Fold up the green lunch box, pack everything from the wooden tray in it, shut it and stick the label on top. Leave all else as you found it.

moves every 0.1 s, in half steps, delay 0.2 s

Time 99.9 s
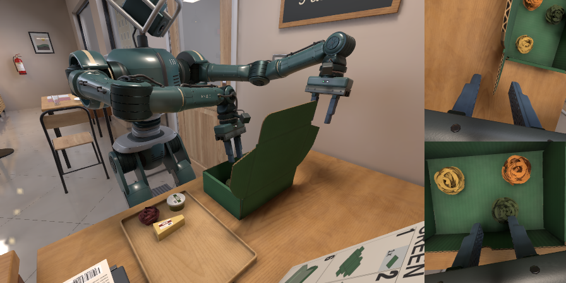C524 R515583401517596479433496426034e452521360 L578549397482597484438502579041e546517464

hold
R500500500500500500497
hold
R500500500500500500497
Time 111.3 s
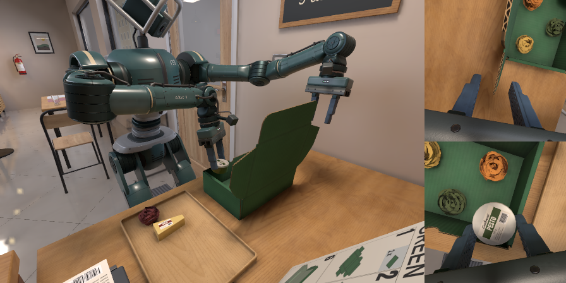C524 R502581392517597482461490408056e440518349 L578549396482597484438502579041e546517463

R591502564498500500500e573502584
R589508562498500500500e569510592
R578534549498500500500e551524585
R562564531e538540573
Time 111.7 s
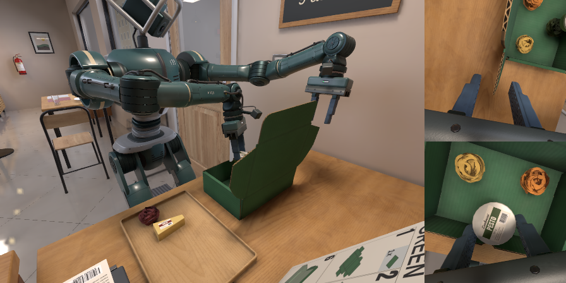C524 R522582406515597481461488409056e458519366 L578549397482597484438502579041e546517464

R538582507e518544546
R516586495
R505568490
R501546494500500498511
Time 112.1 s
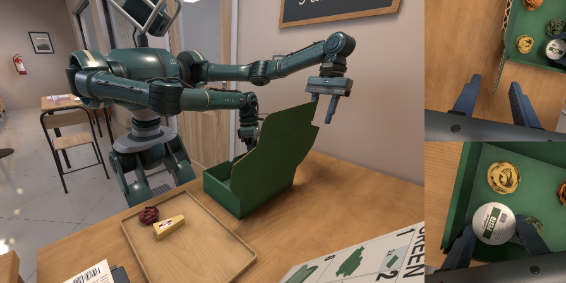C524 R535595413515597480461487409056e466528383 L578549397482597484438502579041e546517464

R500522496
hold
hold
hold
